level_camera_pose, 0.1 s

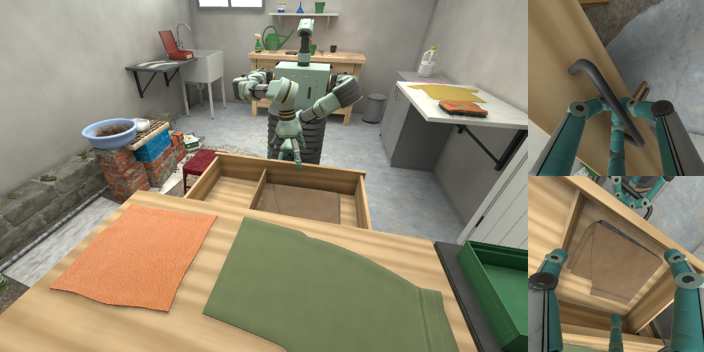R 104 454 796, 13 99 -4, 96 -14 -24, 142, tips 0 -82 147, 71 41 147, -71 41 147. L 108 610 924, -15 76 -63, 17 65 74, 3, tips 0 13 143, 7 -1 143, -8 -1 143. Base. Camera 1358, 0 57 82, 100 -1 0
R526614449513599496596486476142t500500500i500500500m500500500 L527653481485576437517565574003t500500500i500500500m500500500 B500500500

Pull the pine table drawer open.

L527653481485576437517565574002t500498500i498501499m503501499
